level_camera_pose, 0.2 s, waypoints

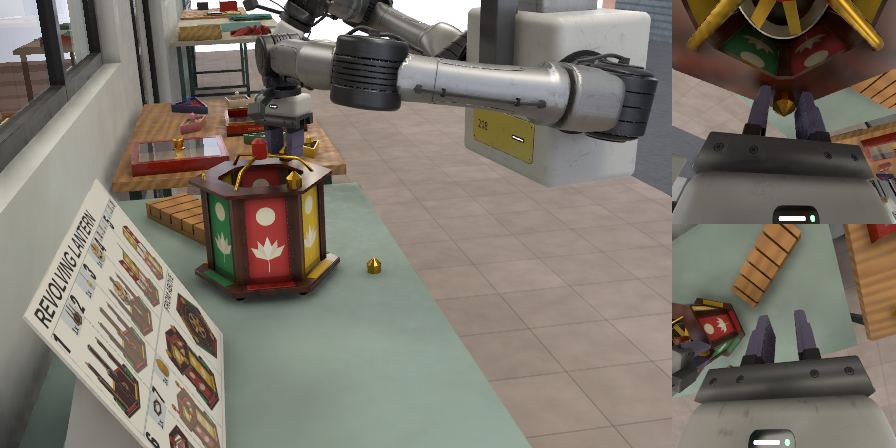R -145 227 1564, -52 85 3, 5 0 100, 27. L -105 341 1328, 0 100 0, -84 0 54, 33. Base. Camera 548, -1 35 94, 100 3 0
R464557641448585503505500600027 L474585582500600500416500554033 B500500500

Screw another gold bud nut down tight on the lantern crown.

L474585582500600500400500509018
